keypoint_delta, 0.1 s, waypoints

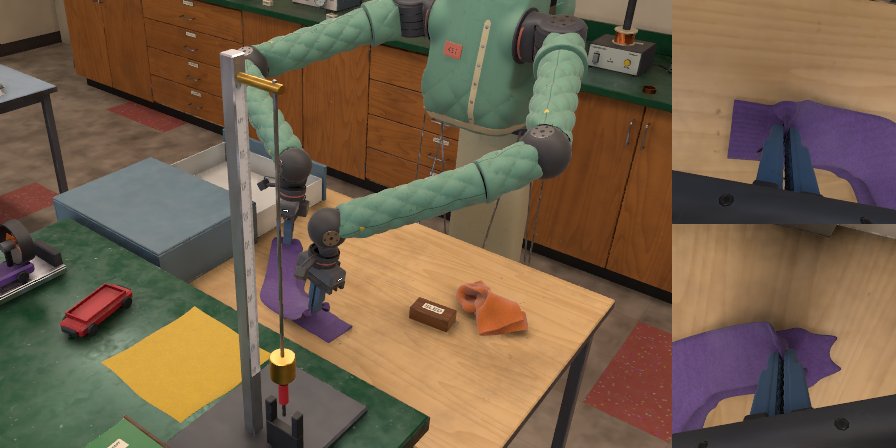R -111 996 1606, -10 99 -8, 20 9 98, 3. L -31 993 1313, -13 99 1, -69 -10 72, 4. Base. Camera 1065, 1 51 86, 100 -2 0

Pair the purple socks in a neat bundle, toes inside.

R516543510518502500521501509 L521546501518502510525500504 B500500500
